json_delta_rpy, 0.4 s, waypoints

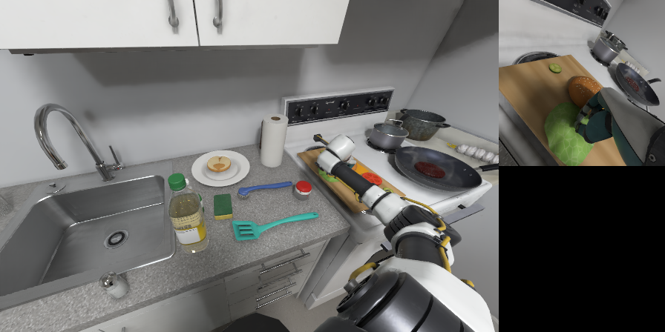R 388 -713 36, 10 -6 -99, 9 -99 7, 0, tips 15 37 123, 17 51 122, 7 44 71, -10 40 63, -21 39 57. Base. Head -33 37. Camera 76 -47 552, 65 -44 -62, -54 -84 2

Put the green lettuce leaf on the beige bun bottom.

{"arm": {"position": {"x": -1.8, "y": -4.8, "z": -13.1}, "rotation": {"roll": 1.6, "pitch": 0.6, "yaw": -0.5}, "grip": 0.08, "thumb": {"thumb_x": 0.0, "thumb_y": -10.0, "thumb_z": 1.1}, "index": {"index_x": -1.4, "index_y": 15.5, "index_z": 2.4}, "middle": {"middle_x": 0.0, "middle_y": 0.1, "middle_z": 0.1}, "ring": {"ring_x": 0.1, "ring_y": -0.1, "ring_z": 0.1}, "little": {"little_x": 0.2, "little_y": 0.1, "little_z": 0.2}}, "base": {"forward": 0.2, "left": -0.1, "turn_left": -0.1}}
